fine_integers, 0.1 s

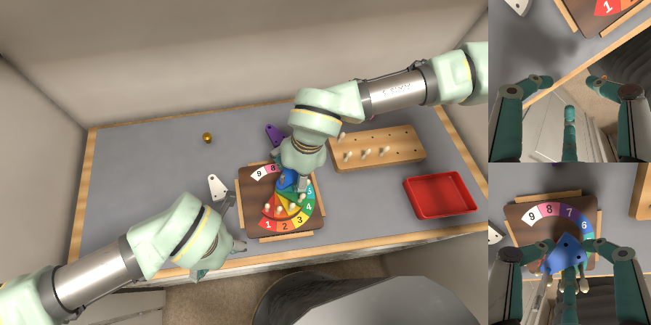R 486 -12 118, 2 1 -100, -72 -70 -2, 46, tips 0 -33 146, 26 14 146, -26 15 146. L 372 218 124, 0 -1 -100, -28 -96 1, 55, tips 0 35 147, 30 -18 146, -31 -18 146. Base. Camera 284 151 683, 43 -9 -90, -30 -95 -5
48648,-1218,11788,-28776,12164,-142,4555,0,-3269,14632,2633,1422,14618,-2564,1502,14610,37220,21790,12351,31028,-4512,43,5488,0,3531,14670,3045,-1792,14624,-3084,-1793,14619,0,0,0

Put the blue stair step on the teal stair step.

48635,-1207,11801,-28772,12180,-149,4651,0,-3243,14612,2722,1457,14603,-2665,1492,14602,37220,21782,12352,31023,-4512,48,5454,0,3530,14675,3017,-1774,14617,-3026,-1794,14610,5,17,1
